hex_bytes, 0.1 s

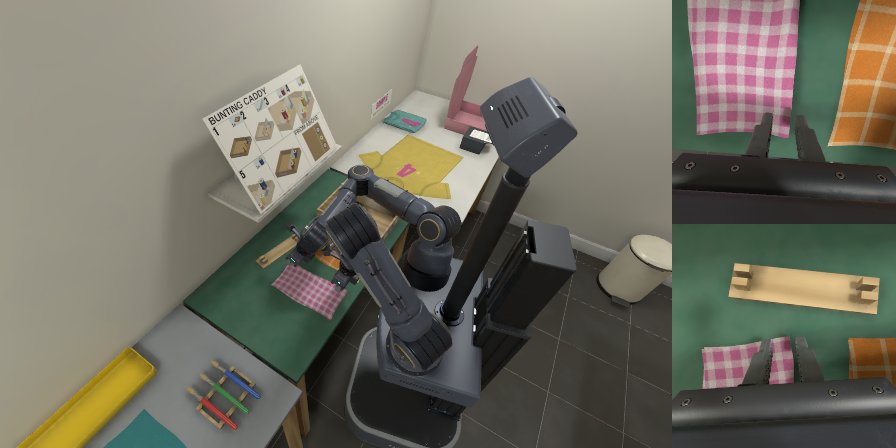R -135 1026 800, -43 86 26, 53 0 85, 26. L 41 1027 690, -18 98 11, 53 0 85, 25. Base. Camera 1065, 2 72 69, 100 -2 0

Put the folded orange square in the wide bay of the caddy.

8438D977C7EF7ED7F8A1D8278D1774800800800A1C800800800
